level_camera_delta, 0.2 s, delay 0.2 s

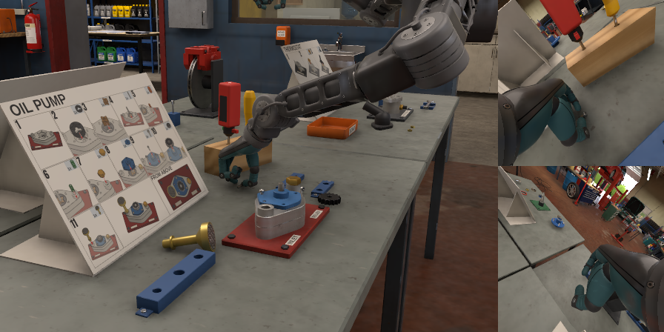R 71 29 1884, -1 100 1, -100 -1 4, 13, tips 17 27 107, 17 67 108, 6 43 74, -10 41 66. L -18 417 1207, 0 100 0, 80 0 -59, 8, tips 17 -31 106, 18 -63 108, 7 -44 74, -10 -40 66. Base. Camera 417, 0 29 96, 100 -1 0

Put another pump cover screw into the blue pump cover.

R500500500 L499504499500500500499t500500500i500501500m500500500r500500500
